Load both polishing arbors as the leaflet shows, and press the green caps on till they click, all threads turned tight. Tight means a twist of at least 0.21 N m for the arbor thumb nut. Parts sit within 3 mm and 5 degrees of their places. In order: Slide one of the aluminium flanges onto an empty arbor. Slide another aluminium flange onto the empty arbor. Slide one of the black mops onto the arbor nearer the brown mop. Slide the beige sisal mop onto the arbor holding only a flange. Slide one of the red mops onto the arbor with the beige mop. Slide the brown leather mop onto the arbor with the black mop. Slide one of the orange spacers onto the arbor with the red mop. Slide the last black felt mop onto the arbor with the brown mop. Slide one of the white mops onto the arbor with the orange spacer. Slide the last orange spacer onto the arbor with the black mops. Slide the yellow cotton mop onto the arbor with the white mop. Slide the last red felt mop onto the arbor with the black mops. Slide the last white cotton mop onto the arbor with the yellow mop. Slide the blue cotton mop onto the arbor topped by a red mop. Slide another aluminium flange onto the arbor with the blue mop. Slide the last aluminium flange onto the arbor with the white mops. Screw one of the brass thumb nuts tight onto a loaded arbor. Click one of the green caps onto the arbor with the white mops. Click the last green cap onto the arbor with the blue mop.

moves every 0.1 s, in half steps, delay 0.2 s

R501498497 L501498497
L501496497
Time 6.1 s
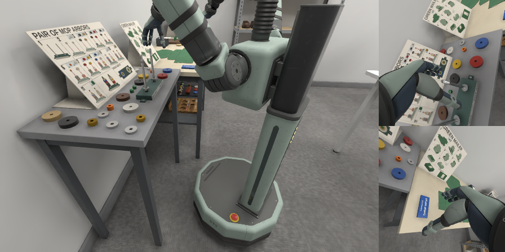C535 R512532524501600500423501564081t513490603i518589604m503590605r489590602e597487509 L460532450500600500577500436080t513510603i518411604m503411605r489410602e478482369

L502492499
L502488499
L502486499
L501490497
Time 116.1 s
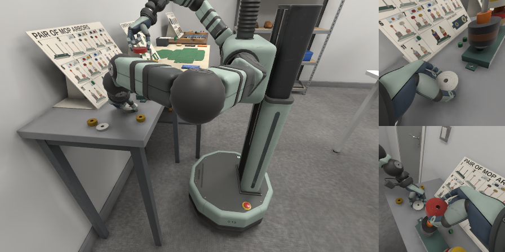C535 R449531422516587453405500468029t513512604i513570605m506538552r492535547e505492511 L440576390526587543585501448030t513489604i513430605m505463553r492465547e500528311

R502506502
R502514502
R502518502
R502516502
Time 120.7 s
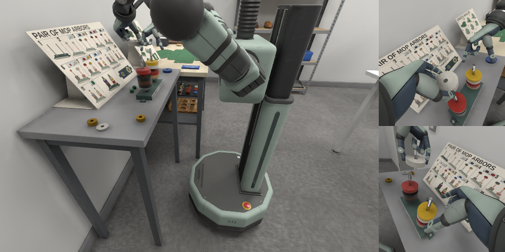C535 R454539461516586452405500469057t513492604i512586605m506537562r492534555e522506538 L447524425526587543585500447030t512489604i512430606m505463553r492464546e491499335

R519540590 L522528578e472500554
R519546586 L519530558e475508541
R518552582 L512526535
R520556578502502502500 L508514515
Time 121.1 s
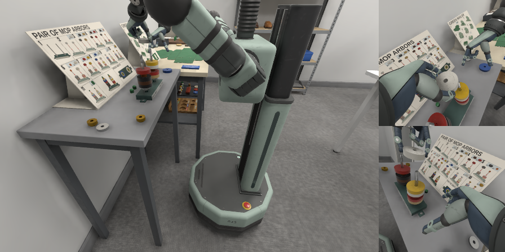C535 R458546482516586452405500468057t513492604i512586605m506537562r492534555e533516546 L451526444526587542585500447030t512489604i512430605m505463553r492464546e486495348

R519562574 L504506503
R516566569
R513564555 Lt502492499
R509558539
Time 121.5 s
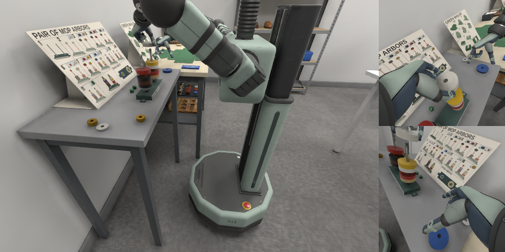C535 R461559499515587452405500469057t513492604i512586605m506537562r492534555e542526551 L453530450526587543585500447030t512489604i512430606m505463553r492464546e483496351

R505540522
R503520508
R502508502
hold
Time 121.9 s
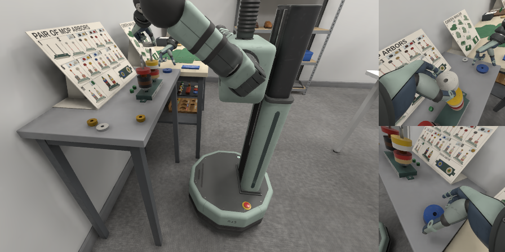C535 R463571509515587452405500469057t513492604i512586605m506537562r492534555e546533552 L453530450526587543585500447030t513489604i512430606m505463553r492464546e483496351

R502498498 L502498498500500498500
hold
hold
Lt499491499
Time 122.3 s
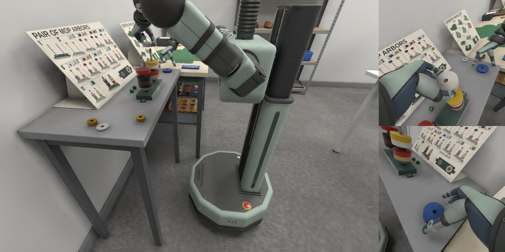C535 R463572509515587453405500469057t513492604i512586605m506537562r492534555e546533552 L453530450527586543585500447030t513489604i512430606m505463553r492464546e483496351

hold
hold
hold
hold
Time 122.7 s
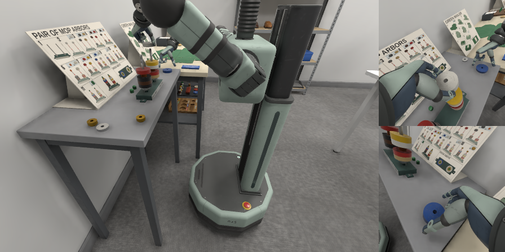C535 R463572509515587453405500469057t513492604i512586605m506537562r492534555e546533552 L453530450527586542585499447030t512489604i512430606m505463553r492464546e483496351

R501498494 L503500496
hold
hold
hold
L504504498
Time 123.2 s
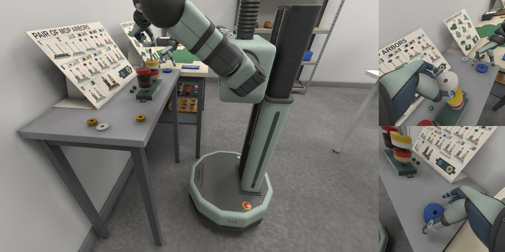C535 R463572509515587453405500469057t513492604i512586605m506537562r492534555e546533552 L453530449527586542585499447030t512489604i512430606m505463553r492464546e483496351

L506508497
L506508497
L504506498
L502508498
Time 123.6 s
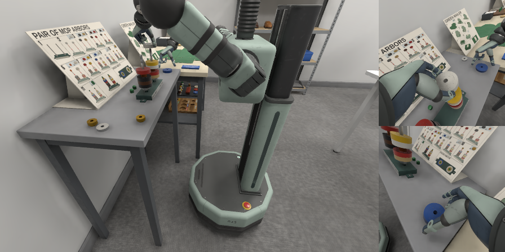C535 R463572509515587453405500469057t513492604i512586605m506537562r492534555e546533552 L454531449527586542585499447030t512489604i512430606m505463553r492464546e483497351

L502512498t502492499
hold
hold
hold
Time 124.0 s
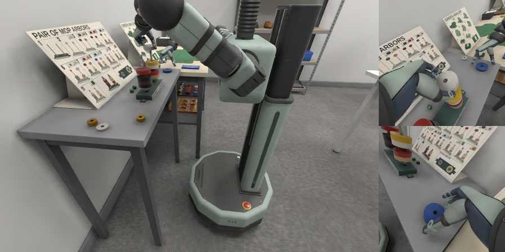C535 R463572509515587453405500469057t513492604i512586605m506537562r492534555e546533552 L454534449527586543585499448030t513489604i512430606m505463553r492464546e483497350

hold
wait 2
Lt499492499
hold
hold
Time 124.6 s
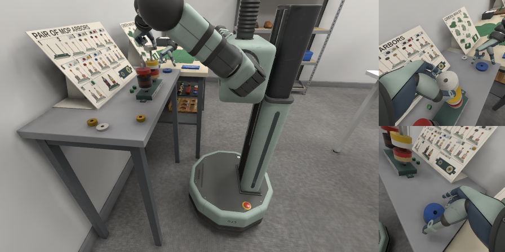C535 R463572509515587453405500469057t513492604i512586605m506537562r492534555e546533552 L454534449527586542585499447030t513489604i512430606m505463553r492464546e483498350

R502514498t500505501i501495501 L502514498
R500528498t500508501i501491501 L502528498
R500528500t499511500i500489500 L500534498
R502518500t500510500i500489500 L500532498
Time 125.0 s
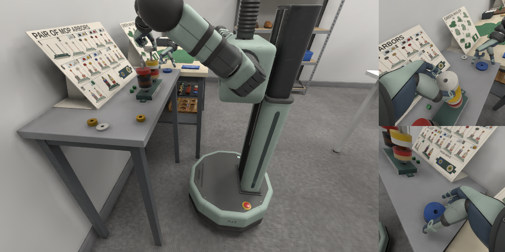C535 R463574509515587453405500469053t513494605i513583605m506537562r492534555e546533552 L454536450527586542585499447030t512488604i512430606m505463553r492464546e482498350

R502508498500500500500t500509500i500490500 L502530498
Rt500509500i500495500 L502530496
R502498498t500509500i500496500 L502524496
Rt500501500 L502516498
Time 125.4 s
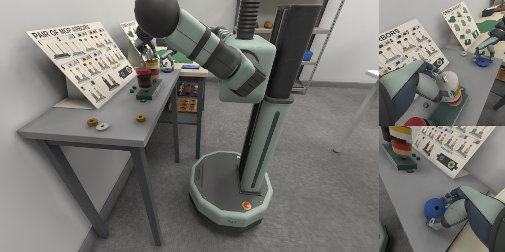C535 R463578509516587452405500469036t513506605i513571606m506537562r492534555e546534553 L454543450527586542585499447030t512489604i512430606m505463553r492464546e480501350

Rt500504500i500491500m500500498r500500498 L502508498
Rt501506499i501489499m500500497
Rr500500497
Rt501510499i501490499m500500497
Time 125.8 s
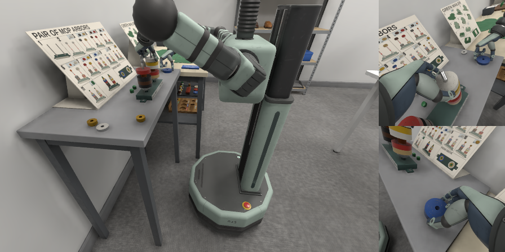C535 R463578509516587452405500469034t512507605i512569606m506537561r492534554e546534553 L454546450527586542585499447030t512489604i512430606m505463553r492464546e479502349

Rt500512499i500490499m500500497r500500498
Rr500500498
Ri501490499m500500497r500500498 Lt501492500
hold
Rt501511500m500500498r500500498
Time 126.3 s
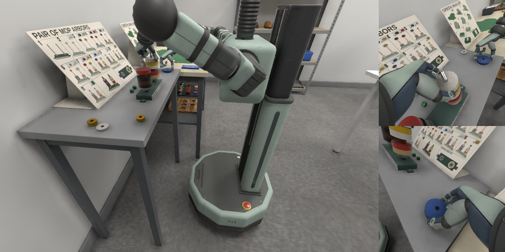C535 R463578509516587452405500469032t512508604i512567605m506537557r492534551e546534553 L453546450527586542585499447030t512489604i512430606m505463553r492464546e479502349

Rm500500498r500500498 Lt501495500i501505500m500501503
Lt500503501i501496501m500502518r500501502
Lt500514500i504490500m499487542r500501504
Rt501510499i500489499m500501499r500501499 Lt500518499i505485499m500460548r500503506
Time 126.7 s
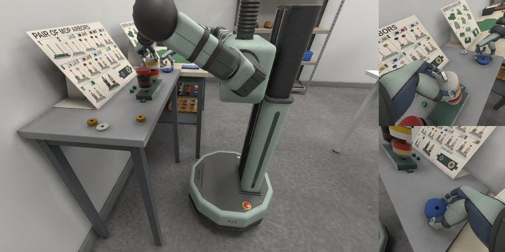C535 R463578509516587452405500469031t512508605i513567605m506537554r492534549e546534553 L453546450527586542585499447030t513490605i513430606m505463554r492464546e479502349

Lt500518498i505487499m500446535r500502506
Li504492499m501454514r500501505
Li503496500m501464504r500500504
Rr500501499 Li501498499m500485499
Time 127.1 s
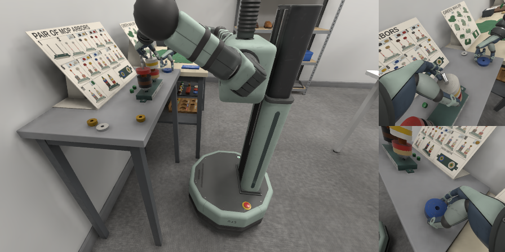C535 R464577509515587453405500469032t513508605i512567605m506538553r492535548e546534553 L454544450526586543585501447072t513508604i518414605m505432603r492467553e480502349

Lm500497500
Lm500503500
hold
R502496498 L499494494t500498501i501500500m500505500
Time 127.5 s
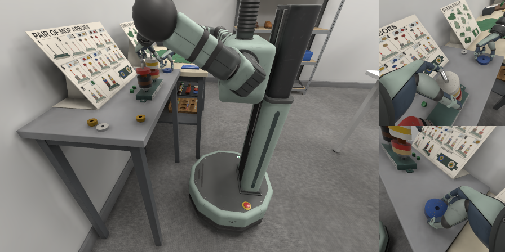C535 R463578509516587452405500469032t513508604i512567605m506538553r492536547e546534553 L453546450527586542585499447080t513511603i519414605m505407605r492467556e479503349

R502486496 L496482486t500495501i501503500m500506500
R501470490 L491468475500502502500i501503499m500506500
R499452478 L485452458497508506500t500496501i500501499m500506500
R496438468 L479442440495512509500t500496500
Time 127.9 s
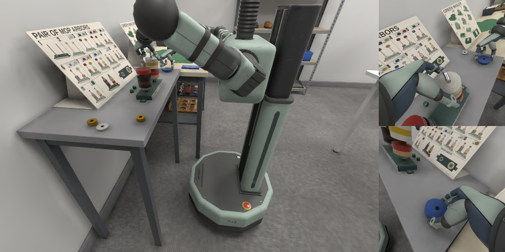C535 R463576509515587452405500469032t513508604i512567605m506538553r492536547e546534553 L453543448527586542585499447079t513508604i520418606m505414605r492467556e480502348

R492422455 L474440423493518509500t500496501i500497500
R493416442 L471448411493522511500t500492501i500501501m500503501r500500498e524498463
R492412434 L470460401492524513500t500499500i500501500m500500501r500500499e522502463
R489414429 L469474397490526513500i500501499
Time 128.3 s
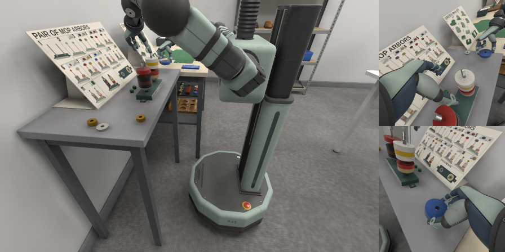C535 R462562501515587453405500469032t513508604i512567605m506538553r492536547e543529552 L448532434526590536579502438073t513503605i520416606m505418605r492467556e485499342

R489418425 L471490395490528515500t500503499i500500499r500500501
R490424421e458448473 L471504397490530515500
R488428417498498500500 L473518396488530516500m500500499
R487434413 L474528398488530516500
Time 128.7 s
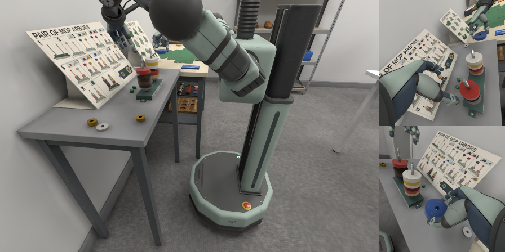C535 R459544486516587453405500469032t513508604i512567605m506538553r492536547e537517548 L441528412522594526565506424071t513502605i520418605m505418606r492467555e491500334

R487442409 L474540402488530518500
R486448403 L477550406488530518500
R486456399 L479558412490530515500
R486466399 L480564418490528513500
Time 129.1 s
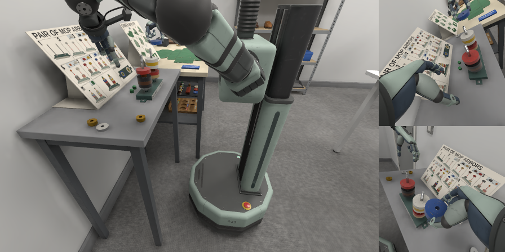C535 R456531467516586452405500468032t513508604i512567605m506538553r492536547e528505540 L434535391515598514546506411072t513503604i520418605m505419605r492466556e494501329

R486478397 L480572422490526515500
R485490395500500500500e446472434 L483576426490524513500
R485504393t500510499i502490499e443480430 L486582431491524511500
R486518401e450488436 L487582439493520511500
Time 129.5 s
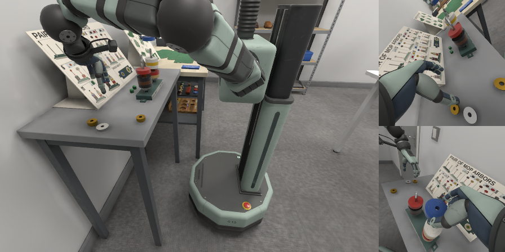C535 R452525445516587453405500468032t513508604i512567605m506538553r492536547e518495527 L429550373506600505527504404072t513503604i520418605m505419605r492466556e495503326

R492526418e457496447 L490574453495512509500
R497526440 L494558468497504504500
R500520466 L498536486
R503512488 L502518498498500500500
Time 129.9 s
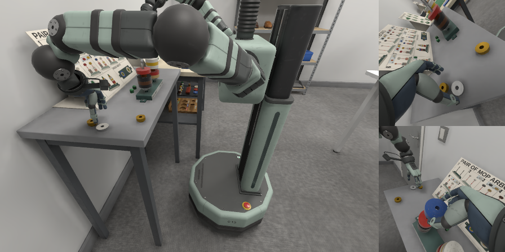C535 R449529425516587453405501468032t512508604i513567605m506538553r492536547e507492514 L426566361500600501515501401072t513503604i520418605m505419605r492466556e494508324

L504506502
R502500502
hold
hold
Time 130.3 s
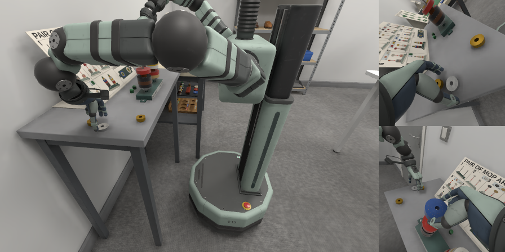C535 R449531422516587453405500468032t512508604i513567605m506538553r492536547e505492511 L426571360500600500515500401072t513503604i520418605m505419605r492466556e493510323

hold
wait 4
R505498505 L500498504
L501498506
hold
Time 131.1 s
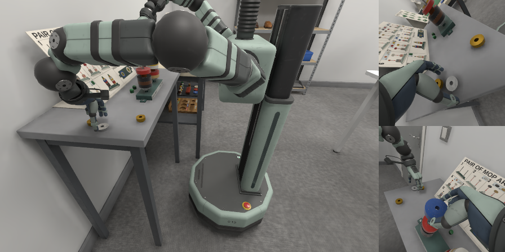C535 R449531422516587453405500468032t512508604i513567605m506538553r492536547e505492510 L426571360500600500515500401072t513503604i520418605m505419605r492466556e493510323

R502500502t502510500i500490499
hold
hold
R500504502
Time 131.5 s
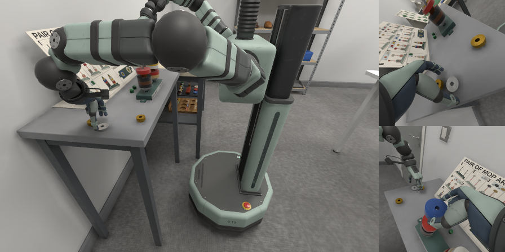C535 R449531422516587453405500468032t513508604i513567605m506538553r492536547e505492511 L426570360500600500515500401072t513503604i520418605m505419605r492466556e493510323

R498512502
R498516500
R500516500
R502512502
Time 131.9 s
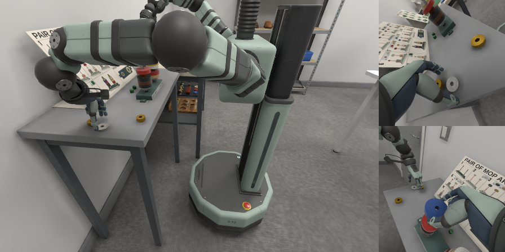C535 R449533422516587453405500468032t513508605i513567605m506538553r492536547e504493511 L426570360500600500515500401072t513503604i520418605m505419605r492466556e493510323

hold
hold
Rt499510499
hold
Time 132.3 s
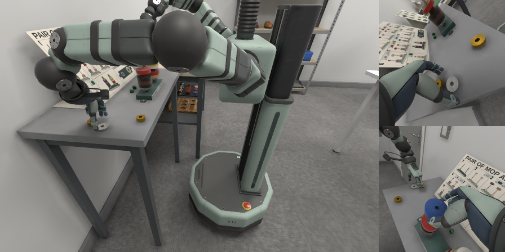C535 R449535422516587453405500468032t514508605i513567605m506538553r492536547e504494511 L426571360500600500515500401072t513503604i520418605m505419605r492466556e493510323

hold
hold
R502512502 L504498502t500496500i500503500m500503500
R502526502 L504502503t500493500i500507500m500506500
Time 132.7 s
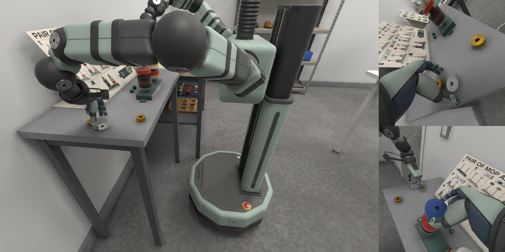C535 R449535422516587453405500468032t512508605i513567605m506538553r492536547e504494511 L426570360500600500515500401072t513503604i520418605m505419605r492466556e493510323

R502534502 L504516503t500490500i500510500m500510500
R502534502 L502526502t500489500i500511500m500511500
R502532502 L502526502t500488500i500511500m500511500e492518497
R502530502 L502518502t500488500i500511500m500511500e492518497
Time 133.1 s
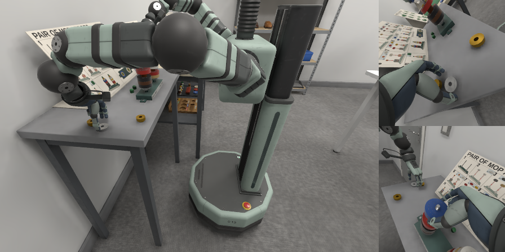C535 R449541422516587453405500468032t512508605i513567605m506538553r492536547e503496512 L426573360500600500515500401056t513495604i520426605m505426605r492466556e493511323

R502526502 L502510502t500496500i500505500m500505500
R502516502 Lt500496500r500500499
R502506502 Lt500492499i500505500m500503500r500500497
Lt500491498m500504499
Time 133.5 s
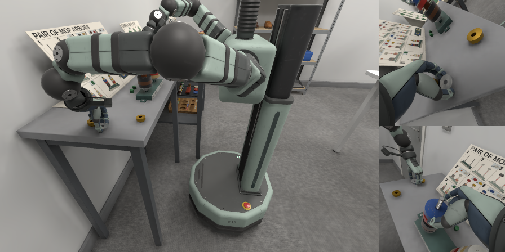C535 R449547422516587453405500468032t512508604i513567605m506538553r492536547e501498513 L426576361500600500515501401036t513485604i520436605m505437605r492466556e492514322

Lt500491498i499506499m500505499
Li499507499m500506499r500500498
Lr500500498
Lt501493499m500505499r500500498
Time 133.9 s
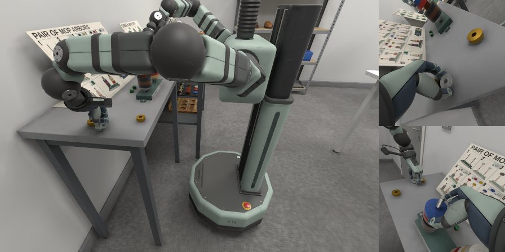C535 R449548422516587453405500468032t512508604i513567605m506538553r492536547e500498513 L426576361500600501515501401030t513481604i520437605m505438605r492466553e492514322

Lr500500498
Lt501492499m500504499r500500498
hold
Rt501507500i501495500m500498503 Lr500499498
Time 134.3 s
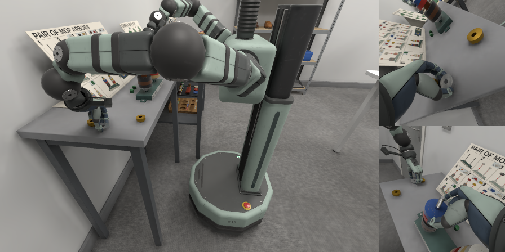C535 R449548422516587453405500468032t512508604i513567605m506538553r492536547e500498513 L426576361500600501515501401030t513481604i520438605m505439605r492466550e492514322

Rt501499501i501505501m499498519r500500501
Rt501490501i504515501m498512542r500499504
Rt500486500i505518500m499540548r500498507
Rt500485498i505516498m500554534r500499506 Lr500499499
Rt500489498i504509498m500546515r500499505
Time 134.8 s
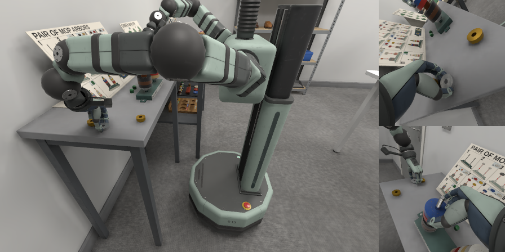C535 R449548422516587453405500468035t513506605i514573607m505535571r492536548e500498513 L426576361500600501515501401030t513481604i520438605m505439605r492465548e492514322

R500514502m501537504
Rt500497499m501516499
Rm501503499
R502492504t500502500i501498500m500495500 L504498500
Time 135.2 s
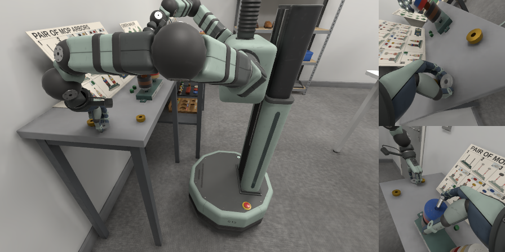C535 R449548422516587453405500468081t513490603i519587605m505588606r492534555e500498513 L426576361500600501515501401030t513481604i520438605m505439605r492465547e492514322

R499480512t500505501i500495500m500492500 L504488503
R497466527t500507501i500496500 L505472509m500503499r500499500
R494450547504500502500i500499499m500494500 L509452523500496500500t500495499i500504499m500502499
R492444563508500503500i500502498m500495500 L516438536500492500500
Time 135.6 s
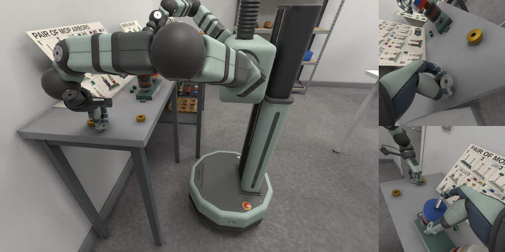C535 R448546423516587453405501468081t513492604i520584606m505588605r492534555e501498513 L426576360500600500515500401030t513482604i520438605m505439605r492465547e492514322

R491444578511500505500i501503498 L522428550500486500500r500500501
R490450586511500505500t500503500i501507498m500499500 L525422559500482500500t500494499i499503500m500502500
R489460592513500505500t500499500i501506498e529496525 L528422565500480500500
R487472596513500505500t499500500i500498499 L529424571500478500500t501492499i499504500
